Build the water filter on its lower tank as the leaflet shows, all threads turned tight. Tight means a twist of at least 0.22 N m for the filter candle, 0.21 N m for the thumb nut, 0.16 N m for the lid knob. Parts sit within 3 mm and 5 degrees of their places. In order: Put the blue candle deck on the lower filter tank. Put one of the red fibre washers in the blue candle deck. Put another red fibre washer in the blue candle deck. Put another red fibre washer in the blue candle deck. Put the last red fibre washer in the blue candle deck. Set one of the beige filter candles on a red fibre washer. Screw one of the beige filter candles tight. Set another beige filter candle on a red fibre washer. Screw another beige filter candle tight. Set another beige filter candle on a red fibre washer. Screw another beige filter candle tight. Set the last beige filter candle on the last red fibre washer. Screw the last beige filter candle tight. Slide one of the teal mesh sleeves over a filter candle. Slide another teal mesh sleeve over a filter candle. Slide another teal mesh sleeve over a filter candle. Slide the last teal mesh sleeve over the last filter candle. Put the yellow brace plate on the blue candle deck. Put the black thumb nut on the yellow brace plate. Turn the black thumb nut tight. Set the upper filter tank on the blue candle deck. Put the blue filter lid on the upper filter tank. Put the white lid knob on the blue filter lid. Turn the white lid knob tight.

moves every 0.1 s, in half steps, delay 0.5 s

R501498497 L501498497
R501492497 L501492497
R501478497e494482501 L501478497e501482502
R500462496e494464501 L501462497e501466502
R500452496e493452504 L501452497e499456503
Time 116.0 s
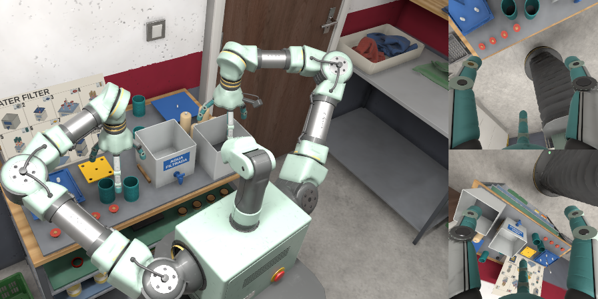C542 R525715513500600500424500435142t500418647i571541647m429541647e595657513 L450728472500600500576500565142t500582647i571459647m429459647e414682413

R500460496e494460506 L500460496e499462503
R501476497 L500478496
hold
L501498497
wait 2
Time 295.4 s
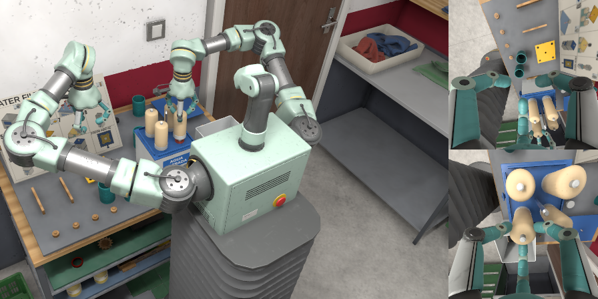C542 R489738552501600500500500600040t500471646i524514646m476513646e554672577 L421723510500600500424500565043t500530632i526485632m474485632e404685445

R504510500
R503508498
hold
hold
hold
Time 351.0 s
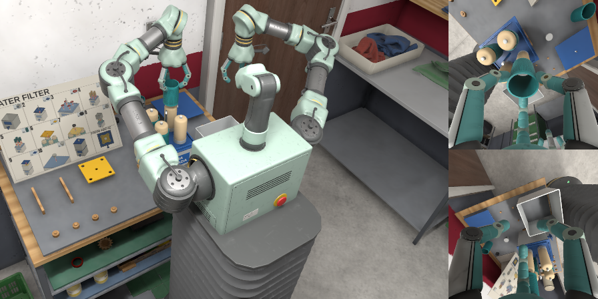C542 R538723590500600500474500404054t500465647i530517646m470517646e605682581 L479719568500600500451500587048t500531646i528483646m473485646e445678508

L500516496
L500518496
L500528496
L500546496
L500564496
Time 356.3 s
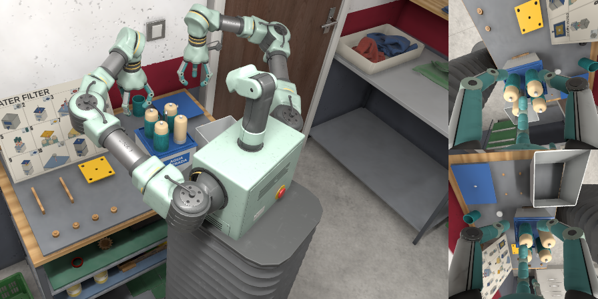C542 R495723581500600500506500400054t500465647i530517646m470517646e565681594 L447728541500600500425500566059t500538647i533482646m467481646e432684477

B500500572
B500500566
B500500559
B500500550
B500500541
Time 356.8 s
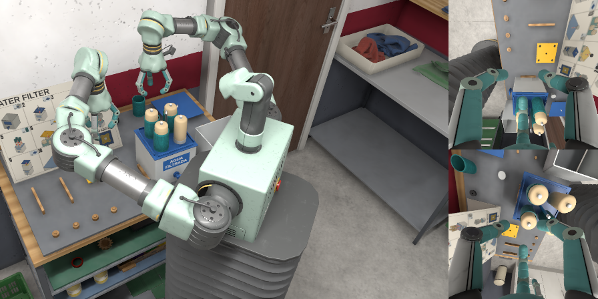C542 R460723562500600500535500406054t500465647i530517646m470517646e524681595 L426728509500600500409500541059t500538647i533482646m467481646e431684444

B500500531
B500500521
B500500510
hold
hold
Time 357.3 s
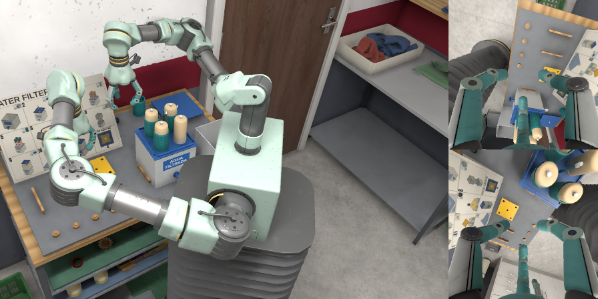C542 R441723542500600500554500416054t500465647i530517646m470517646e493681587 L418728484500600500402500522059t500538647i533482646m467481646e438684418

R504514526500506500500t500494500i505503500m495503500 L508496467
R506530555500514500500 L510494433
R506550587500520500500 L515492397
R509558602501524502500 L517490382
R508562612501526502500 L519490374
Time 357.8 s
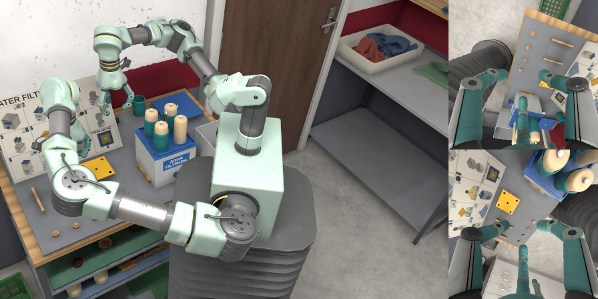C542 R435723535500600500559500419054t500465647i530517646m470517646e484682583 L417728476500600500401500515059t500538647i533482646m467481646e440684411

R510564616500526500500 L520490371
R509564614500526500500 L521490373
R507564615502526499500 L520490371e531508390
R507564615503526501500 L518490372e538506393
R507564615503526501500 L518492372
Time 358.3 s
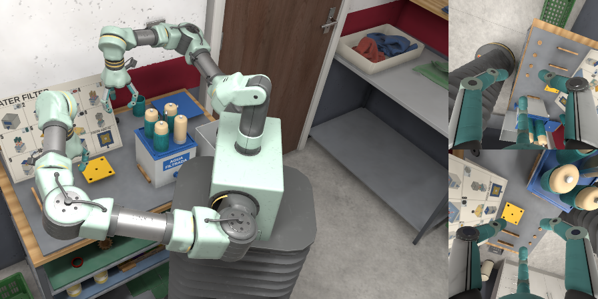C542 R436733552500600500549500413065t500459647i535520646m465520646e491687589 L419727459500600500401500515059t500538647i533482646m467481646e440684396

R509564614501526502500 L518492372
R509564614501526502500 L521492373
R510564616501526502500 L521490373
R507562615501526502500 L519490378
R507562615501526502500 L516492392
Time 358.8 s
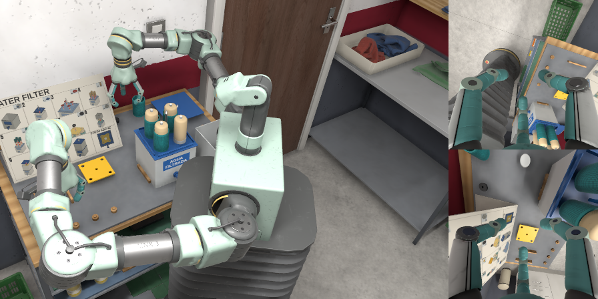C542 R437748578500600500530500405065t500459647i535520646m465520646e504696597 L423726430500600501401500515059t500538647i533482646m467481646e447685369

R506562613502526499500 L513494414
R508564612502526499500 L508496448
R508562610503526501500
R507554596501522502500 L501498495
R506542579501518502500
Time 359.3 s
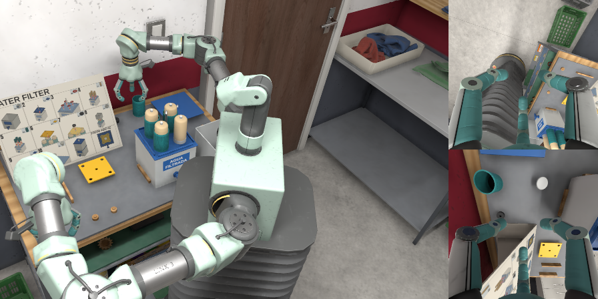C542 R438763605500600500510500400065t500459647i535520646m465520646e509702599 L427724402500600501401500515059t500538647i533482646m467481646e461684346

R504522545
R504506518
hold
hold
hold
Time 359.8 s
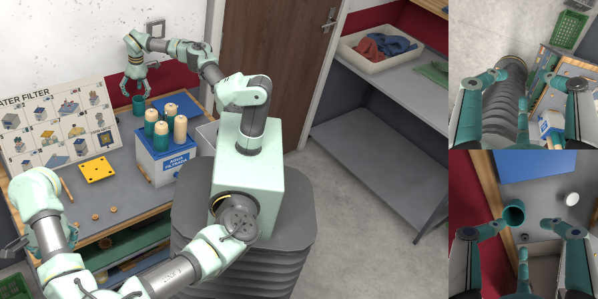C542 R440777629500600499491499400065t500459647i535520646m465520646e503708597 L428724394500600500401500515059t500538647i533482646m467481646e468684339

hold
hold
R501496497
R500496496
hold
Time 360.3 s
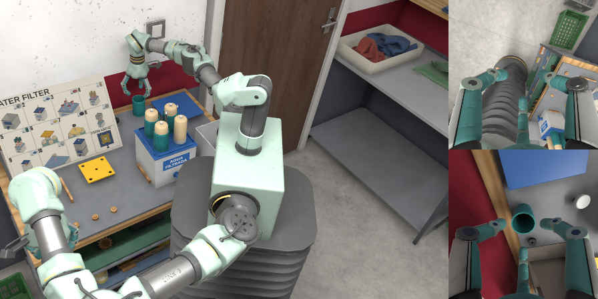C542 R440779633500600500488500401065t500459647i535520646m465520646e499710595 L428724393500600500401500515059t500538647i533482646m467481646e468684339

hold
hold
R506516499
R508534498500502500500t500501500
R508540498t500504499i496497499m505497499
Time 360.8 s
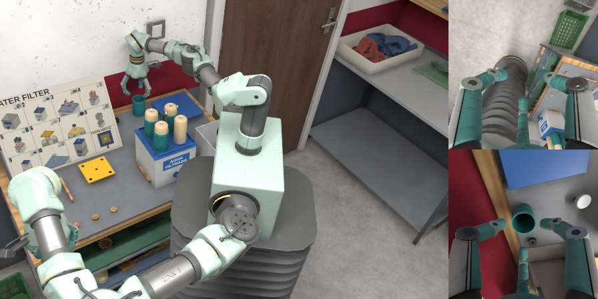C542 R439780634500600500488500401065t500459647i535520646m465520646e498710595 L428724394500600500401500515059t500538647i533482646m467481646e468684339

R505534497t500502500i499499500m501499500
R503526498t500504500i496498500m504498500
R503522498t500503500i498499501
R502514496t500507500i491495500m509495500
Rt500503499i496498499m504498499
Rt500502500i498499500m501499500
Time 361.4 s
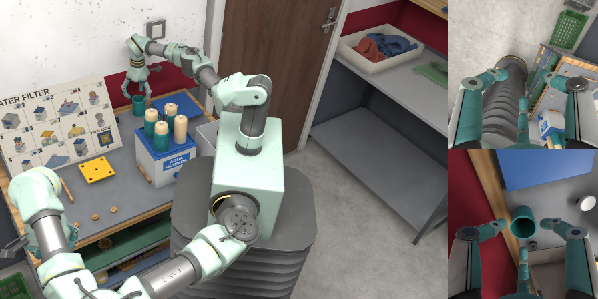C542 R440785634500600500487500401063t500460647i534520646m466520646e498713594 L428724394500600500401500515059t500538647i533482646m467481646e468684339

Rt500502500i498499500m502499500
Rt500506499i493496499m507496499
R502490496t500509498i489493497m512494497
R502466492t500509497i489493496m511494496
R500434481i489494496
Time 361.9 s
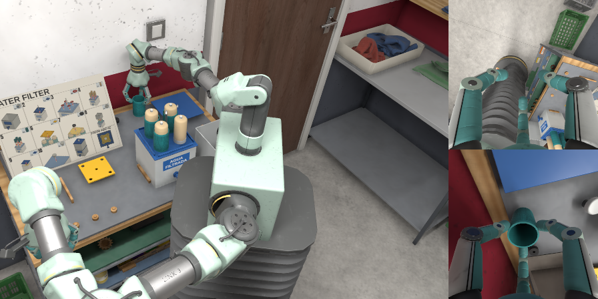C542 R440790634500600500487500401051t500466647i529517646m471517646e497715593 L428724394500600500401500515059t500538647i533482646m467481646e468684339

R497414453
R492408425
R489414401
R487418393
R486422389
R486422389
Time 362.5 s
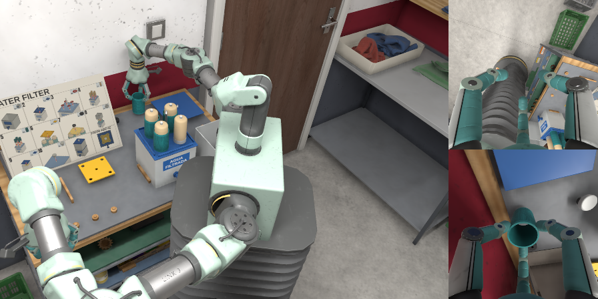C542 R440783632500600500487500401048t500468646i528516646m472516646e499713595 L428724394500600500401500515059t500538647i533482646m467481646e468684339

R486424389e487468494
R486424389
R486424389
R486422389
R486422389
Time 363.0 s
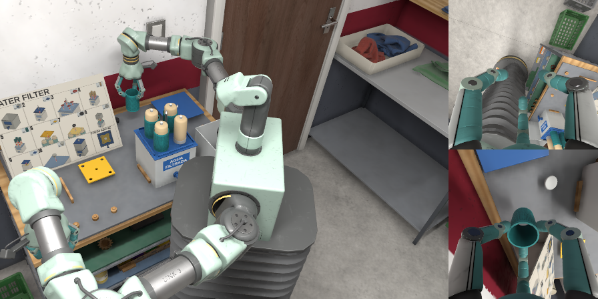C542 R437767613500600501487501401048t500468646i528516646m472516646e507705598 L428724393500600500401500515059t500538647i533482646m467481646e468684339

R486424389
R484424390
R484424390
R486424389
R487424391
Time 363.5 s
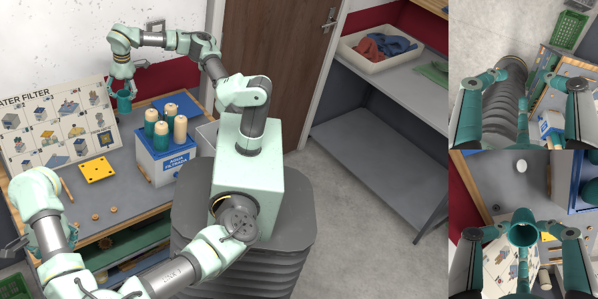C542 R433748586500600501487500401048t500468646i528516646m472516646e504698597 L428724394500600500401500515059t500538647i533482646m467481646e468684339

R487424391
R487424391
R486424389
R487424391
R485424392
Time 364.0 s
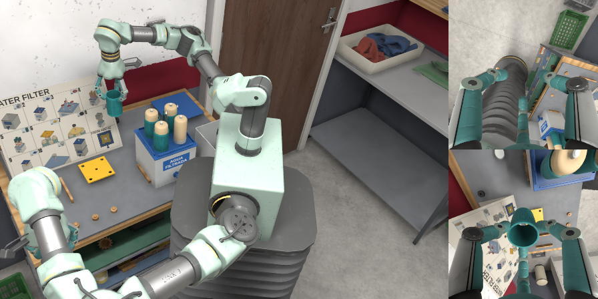C542 R429732561500600500487500401048t500468646i528516646m472516646e493690591 L428724393500600500401500515059t500538647i533482646m467481646e468684339

R488426395
R489436409
R493448427
R497468457
hold
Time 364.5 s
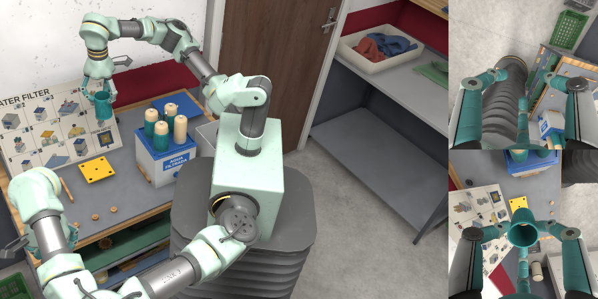C542 R426717539500600500487500401048t500468646i528516646m472516646e480679579 L428724393500600500401500515059t500538647i533482646m467481646e468684339

hold
hold
hold
hold
hold
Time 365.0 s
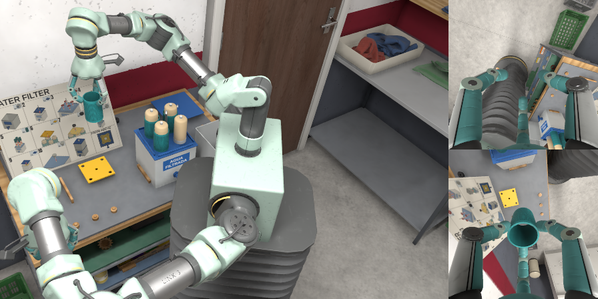C542 R423703519500600501487501401048t500468646i528516646m472516646e471669565 L428724393500600500401500515059t500538647i533482646m467481646e468684339

hold
R504500502
hold
hold
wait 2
B500500495
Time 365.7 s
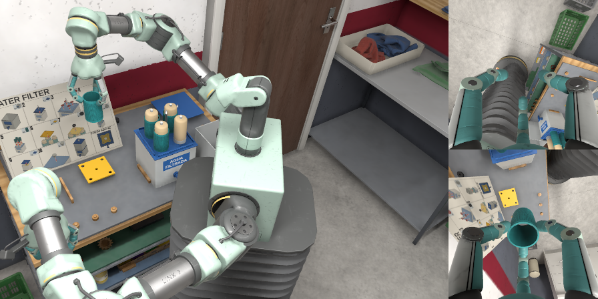C542 R423703519500600500487500401048t500468646i528516646m472516646e471669565 L428724393500600500401500515059t500538647i533482646m467481646e468684339

B500500486
B500500475
B500500464
R505498504 B500500455
B500500446
B500500438
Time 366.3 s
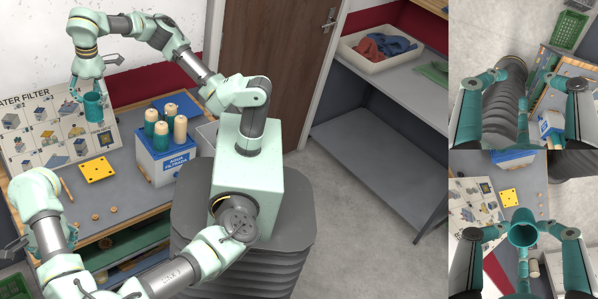C542 R424704520500600500486500401048t500468646i528516646m472516646e472669566 L427724394500600500401500516059t500538647i533482646m467481646e468684339

B500500431
B500500426
B500500422
Rt500507498i490493496m511495496 B500500419
B500500418
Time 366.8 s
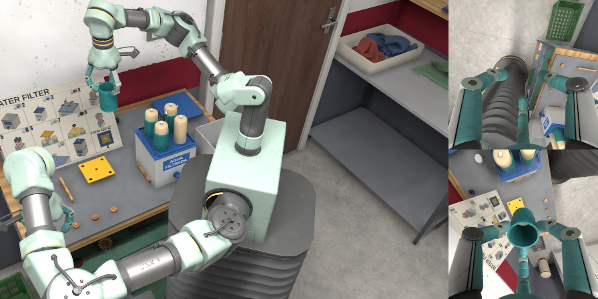C542 R434704536500600500473500404048t500468646i528516646m472516646e488669575 L420724410500600500404500529059t500538647i533482646m467481646e452684351

B500500419
B500500420
B500500423
B500500428
B500500434
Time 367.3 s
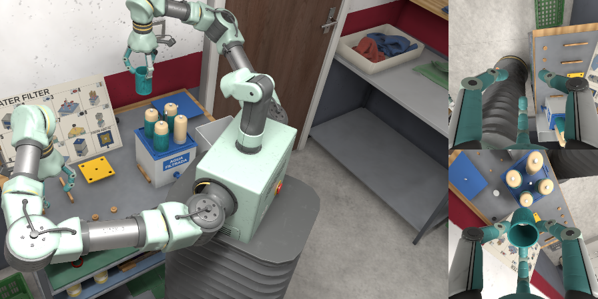C542 R459704563500600500448500415048t500468646i528516646m472516646e522669585 L412724446501600500416500554059t500538647i533482646m467481646e426684380

B500500440
B500500448
B500500458
B500500468
B500500478
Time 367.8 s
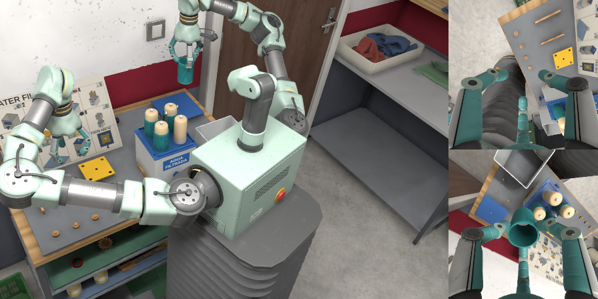C542 R493704582500600500425500433048t500468646i528515646m473516646e559669586 L414724484500600500435500576059t500538647i533482646m467481646e409684416

B500500489
hold
hold
R482508474
R462518448
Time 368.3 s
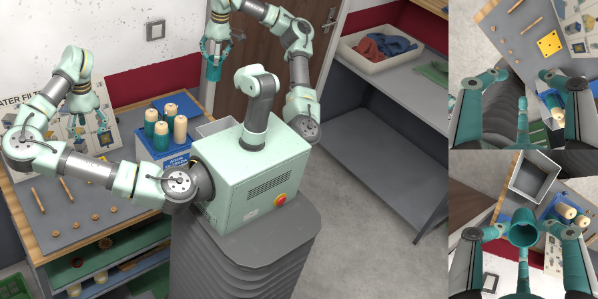C542 R517704589500600500415500448048t500468646i528515646m473516646e582669581 L421724506500600500450500586059t500538647i533482646m467481646e404684441

R441530423500502500500i489495496m510494497
R431534411
R426538402
R424538399
R425538400500502500500
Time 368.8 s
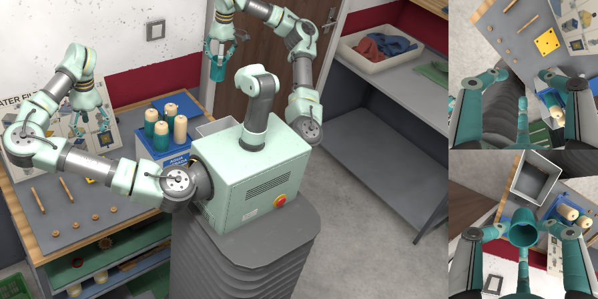C542 R518704589500600500414500449048t500468646i528515646m473516646e584670580 L422724509500600500451500587059t500538647i533482646m467481646e404684443

R428536406
R438532418
R450524434
R472514458
hold
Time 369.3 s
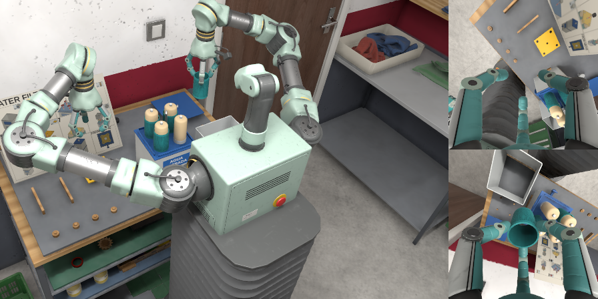C542 R505711572500600501413500450048t500468646i528516646m472516646e568676581 L422724509500600500451500587059t500538647i533482646m467481646e404684443

hold
hold
hold
hold
hold
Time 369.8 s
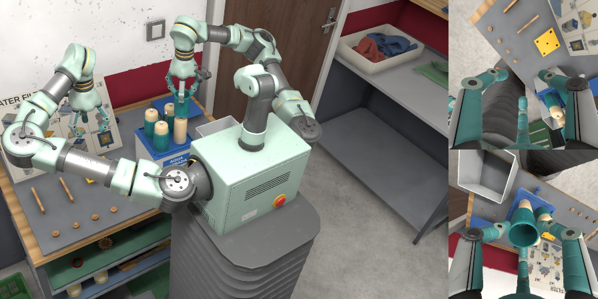C542 R489719552501600501413501451048t500468646i528516646m472516646e551681578 L421724508501600500451500587059t500538647i533482646m467481646e404684443

R504496500
R505496501
hold
hold
R504498500
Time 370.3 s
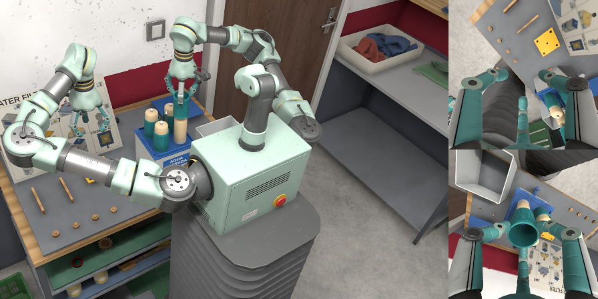C542 R489719552500600501413500451048t500468646i528516646m472516646e550681578 L422724509500600500451500587059t500538647i533482646m467481646e404684443

hold
hold
R503508498
R502516496
R504524495
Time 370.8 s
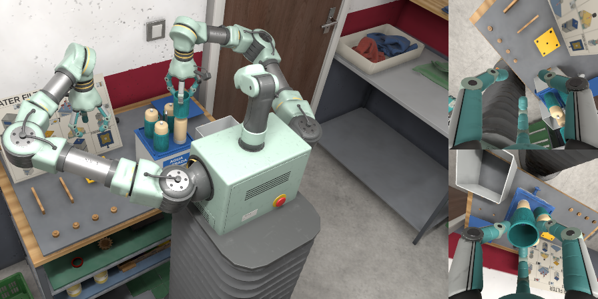C542 R489719552500600501413501451048t500468646i528516646m472516646e551681578 L422724508500600500451500587059t500538647i533482646m467481646e404684443

R503524498
R503520498
R503516498
R503516498i490493497m511495497
R503524498
R504542500
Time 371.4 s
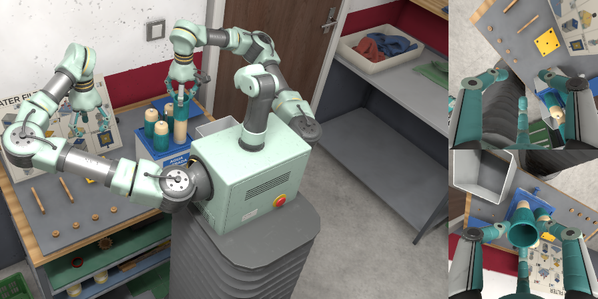C542 R489722552500600501413501451048t500468646i528516646m472516646e550683579 L422724508501600500451500587059t500538647i533482646m467481646e404684443

R504560500
R504574500e502568511
R503578501
R502574499
R502566499
